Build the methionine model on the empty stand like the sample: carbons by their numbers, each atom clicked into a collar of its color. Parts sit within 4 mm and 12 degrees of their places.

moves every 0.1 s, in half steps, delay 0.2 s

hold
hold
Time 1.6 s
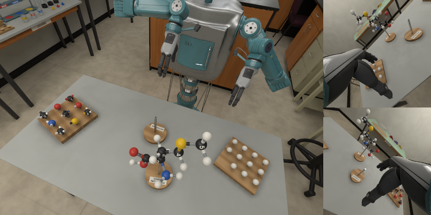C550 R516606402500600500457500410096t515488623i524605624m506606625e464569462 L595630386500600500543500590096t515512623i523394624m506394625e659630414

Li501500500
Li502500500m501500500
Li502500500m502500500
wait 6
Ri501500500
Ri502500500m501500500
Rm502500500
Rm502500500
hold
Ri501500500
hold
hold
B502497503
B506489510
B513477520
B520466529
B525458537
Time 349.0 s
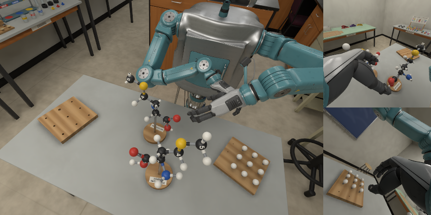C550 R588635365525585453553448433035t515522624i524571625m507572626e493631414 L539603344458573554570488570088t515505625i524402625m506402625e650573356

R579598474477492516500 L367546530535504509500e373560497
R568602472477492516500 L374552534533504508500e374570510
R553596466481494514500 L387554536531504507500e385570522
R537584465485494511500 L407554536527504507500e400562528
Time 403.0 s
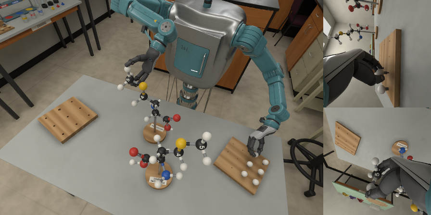C550 R478600380428504431509600496071t515504625i524590626m506590625e463563460 L625675337500573431595521522019t515471624i524437625m507437625e669638441

Rt500499500i500502500m500502500 L416472534505534489500
Rt500498500i500502500m500502500 L391496549502538487500
Rt500493500i500508500m500507500 L378512557499538487500
R502500501i500506500m500506500 L375518557499536487500
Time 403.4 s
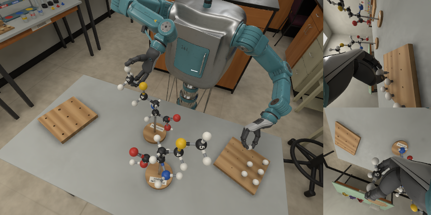C550 R478600380428504431509600496076t515502625i524593626m506593625e463563460 L611668343492575434599514504019t515471624i524437625m507437625e673632436

R510500510i500503500m501504500 L374522559496534488500
R519498518 L374522559494534488500e461536451
R524498522 L376518560492534487500e447548454
R521496522498502499500 L375514562490534486500e434554454
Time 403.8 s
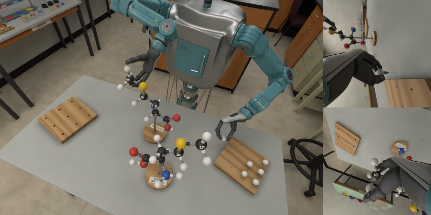C550 R479600381428504431509600496089t515495625i524599626m506598625e463563460 L585672355483575436598504478019t515471624i524437625m507437625e671634427

R520486521493504493500 L375512562486534485500e420558457
R516474519489508488500 L373510563483536486500e407560462
R514460519484512481500 L372506565480536484500e396558467
R511448520479514478500 L373500563477536484500e386552472
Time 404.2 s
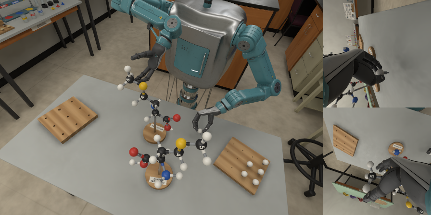C550 R484598386427504432512599493089t515495625i524598626m507598625e464562460 L559675368475571434589490456019t515471624i524437625m507437625e657645418

R505442521474518475500 L375492564473536483500e378542476
R501442523470522470500 L377484565466536482500e373532480
R498450520465524466500 L381474563462534481500e372520482
R496466519465524463500 L389468559459532482500e374510486
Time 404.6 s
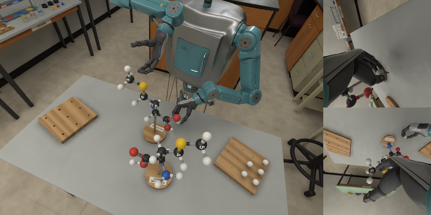C550 R485587390420506440526593475089t515495625i524598626m507598625e463559463 L532674381466562429573470439019t515471624i524437625m507437625e634656412

R493488517465524463500 L399462554455530484500
R493504514465524466500 L410456549453528484500
R492520512468522468500 L423450544450524485500
R493528510473520472500 L433446537448520488500
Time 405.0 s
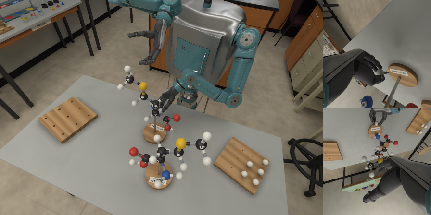C550 R484582395413515452542574447089t515495625i524598626m507598625e459559467 L509666393456543421554442439019t515471624i524437625m507437625e607659409

R494530505477516477500 L443442529448518491500
R498526503483512483500 L452440523447516492500
R499516502490506490500 L463438515445514496500
L471438507445512498500
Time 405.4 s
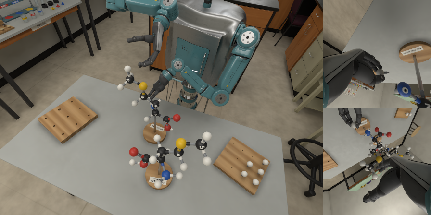C550 R483587397411523461545554429089t515495625i524598626m507598625e455565468 L496653400447516417540418459019t515471624i524437625m507437625e588654407

L480440494447510500500
L489444480450508502500
L500454466457506502500
L505462457466504503500
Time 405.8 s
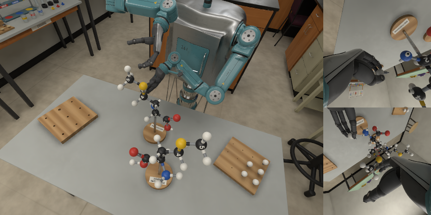C550 R483589397411524461546550426089t515495625i524598626m507598625e454567469 L490639400441484421537407491019t515471624i524437625m507437625e580648403

L507472451476502503500
L507478454484502501500
L504488469
hold
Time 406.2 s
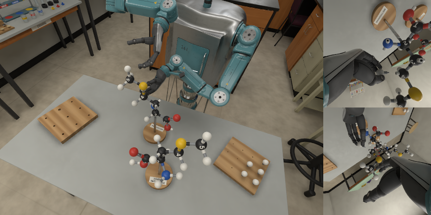C550 R483589397411524461546550427089t515495625i524598626m507598625e454567469 L490631392439466429539409511019t515471624i524437625m507437625e582643395

hold
L500500500
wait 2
L501500498
L502498494t499493498m499506497
hold
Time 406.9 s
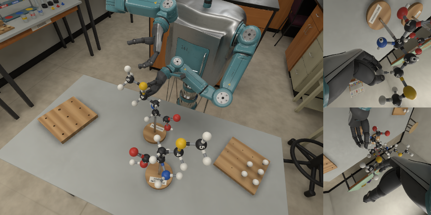C550 R483589397411524461546550427089t515495625i524598626m507598625e454567469 L491630389439464429539409512019t515471624i524437625m507437625e584642392

L501498496
L501498496
L499498494t499495499i500501500m500503499
L500498493
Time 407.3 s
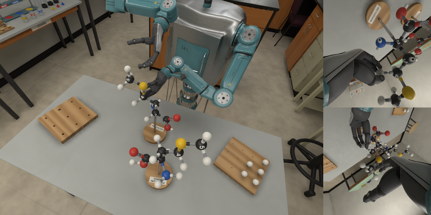C550 R483589397411524461546550427089t515495625i524598626m507598625e454567469 L491630388439464429539409512019t515471624i524437625m506437625e585642392

L501498491497500501500
L501500491493500500500
L501502496488500499500
L501502498491500499500
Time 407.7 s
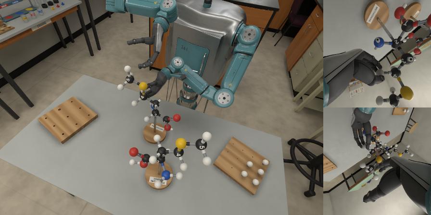C550 R483589397411524461546550427089t515495625i524598626m507598625e454567469 L491629387439464430539409513019t514471624i524437626m506437625e585641391

L500502500496500499500
hold
hold
hold
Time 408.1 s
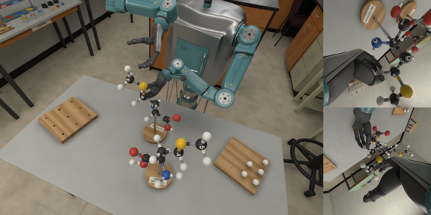C550 R483589397411524461546550427089t515495625i524598626m507598625e454567469 L491629386439460432539410518019t514471624i524437626m506437625e586641390

Lt500498500i500501500m500502500
Lt500499500i499500500m500501500
Lt500501500i500499500m500499500
Lt500502500i500498500m500498500
Lt500502500i500497500m500497500
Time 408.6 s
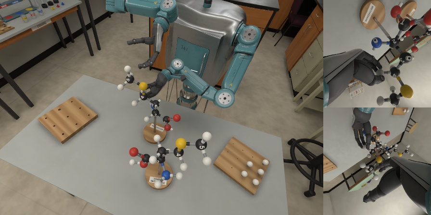C550 R483589397411524461546550427089t515495625i524598626m507598625e454567469 L491629386439460432539410518020t514472625i524437626m506436626e586641390

Lt500503500i500497500m500497500
Lt500505500i500493500m500495500
Lt501504500
Li500496500m500497500
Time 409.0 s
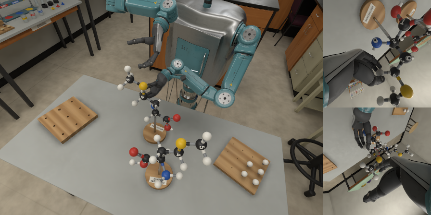C550 R483589397411524461546550427089t515495625i524598626m507598625e454567469 L491629386439460432539410518025t514474625i524434626m506433625e586641390

hold
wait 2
R502502497498500499500
R507502493493498495500
R515506489490496490500
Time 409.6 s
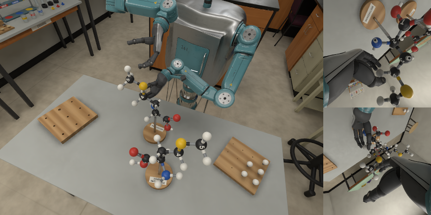C550 R483589397411524461546550427089t515495625i524598626m507598625e454567469 L491629386439460432539410518034t515478624i524428626m506429625e586641390

R520508485488496489500
R526510479488498489500 L505504503
R532510476485498487500e511512481 L513508514
R535514473484498484500e512514479 L521514522
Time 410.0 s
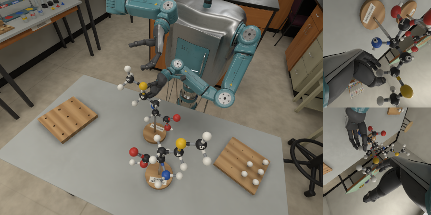C550 R485590395413526458549543425089t515495625i524598626m507598625e454569468 L491629386439460432539410518034t515478624i524428626m506429626e586641390

R538516473484498481500e512518476 L523516526503500499500
R538516473484500481500 L525522527510498500500
R537516475483502479500 L531528529518496498500
R533518477483504479500 L538534526527494499500
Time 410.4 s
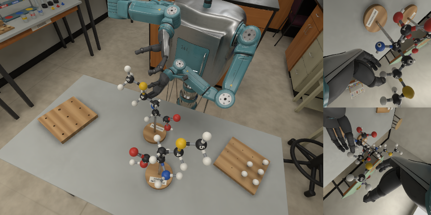C550 R493593389417531454554529421089t515495625i524598626m507598625e457572463 L495632390439461432538409518034t515478624i524428626m506429625e588643392

R529518479485506480500 L542538520536494498500
R527518482485506480500 L549542503544490496500
R523518484486508478500 L557544484552486495500
R516518487486510478500 L565544470557484495500
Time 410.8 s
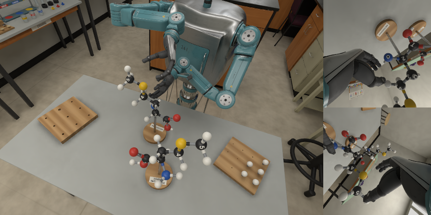C550 R500597384420537453555511417089t515495625i524598626m507598625e461578458 L503639395441475424537407502034t515478624i524428626m506429625e592648396

R511520491488510479500 L568542457557482495500
R507522493488510479500 L572540448557480495500
R503522495489512478500 L573538444556478497500
R499524497490514479500 L576536443554476499500e576496496
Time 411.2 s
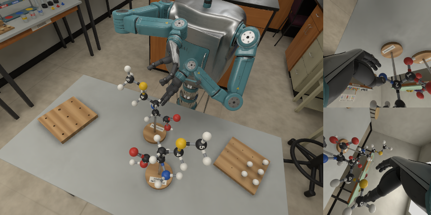C550 R504601381424545454549494413089t515495625i524598626m507598625e463584454 L516650389449509414535412470034t515478624i524428626m506429626e603651396

R496526499492516480500 L580536444555476502500e580492500
R493528500492516480500 L586534446555474502500e585486500
R492528502493516483500 L588532447553472505500e587482504
R488528504494514484500 L591528449552470509500e589480513
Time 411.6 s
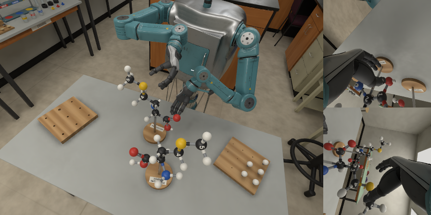C550 R504606381427553457539481410089t515495625i524598626m507598625e464590453 L533659377463544418542429443034t515478624i524428626m506429626e619650395

R488526504496514485500 L595526451551468511500
R488522504495514487500 L598522453550466513500
R489522502496512488500 L600516455546464515500e583474531
R489520502498512489500 L604512455544462518500e575478542
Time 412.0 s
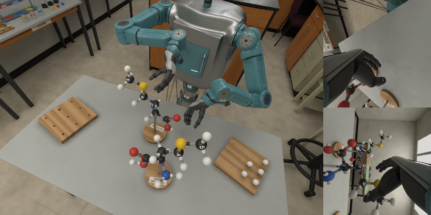C550 R502612381430561462526473407089t515495625i524598626m507598625e464596453 L552666367476571434558456432034t515478624i524428626m506429626e638646397

R489516502498512492500 L607508455540462520500e566482548
R489514502497510493500 L612504454535460524500e556488553
R488514499500508493500 L615498453531456526500e542498558
R488514496499506494500 L615494453527454528500e529506559
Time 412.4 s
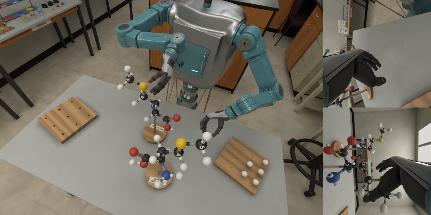C550 R500616382432565467515469406089t515495625i524598626m507598625e464600454 L574669358481587454579486440034t515478624i524428626m506429626e654641405

R488512496499504497500 L615492453521452529500
R490512498 L613494452514452532500
L609494451508452535500
R498502499 L593498453502454536500
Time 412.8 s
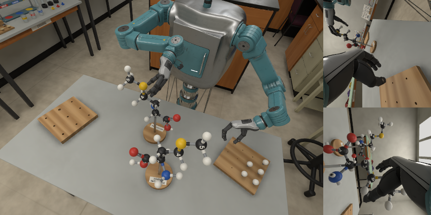C550 R497619382433568470510468406089t515495625i524598626m507598625e464602455 L598669349475590465594514469034t515478624i524428626m506429626e661641417

L574506454495456535500
L548514458490462532500
L523520463487470525500
L501524467488478521500
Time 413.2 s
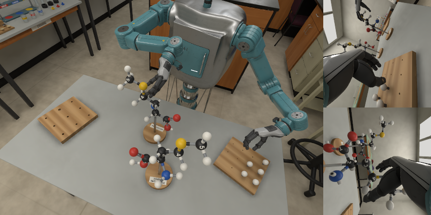C550 R496620381433568470510468406089t515495625i524598626m507598625e463602455 L617668339464583458592540501034t515478624i524428626m506429626e659646425

L487530469490486515500
L486524478494492508500
L492512490498496503500
hold
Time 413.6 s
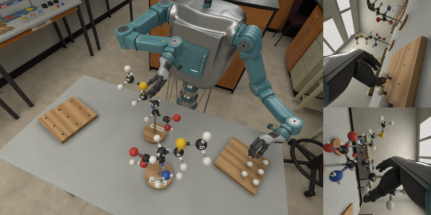C550 R496620381433568470510468406089t515495625i524598626m507598625e463602455 L619673331460573445583555512034t515478624i524428626m506429626e650653426

hold
hold
hold
R491510496498500499500 L496508492
R480520494496500499500 L491516484
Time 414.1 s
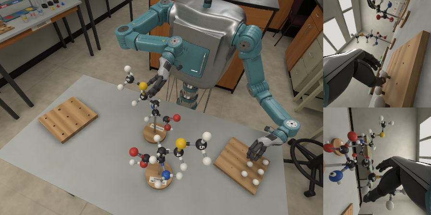C550 R496620381433568470510468406089t515495625i524598626m507598625e463602455 L618674330459572444582556513034t515478624i524428626m506429626e649654426

R477524491e487506515 L486520481
R480518491 L487518484
R489510495 L494512491
hold
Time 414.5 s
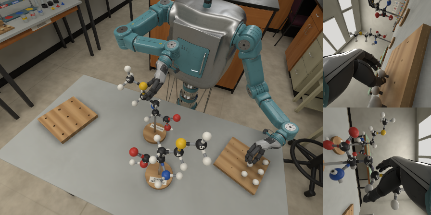C550 R493624380433567469509466406089t515495625i524598626m507598625e462604457 L616677327459572444582556513034t515478624i524428626m506429626e647654424

R500500500
L500500500
hold
R498502499t500505500i500496500m500494500 Lt500494500i500506500m500505500
Rt500510500i500490500m500488500 L499504497
R497504498t500511500i500490500m500488500 L498504496t500494500i500506500m500505500
R498502499t500508499i500497499m500499500 Lt500495500i500506500m500505500
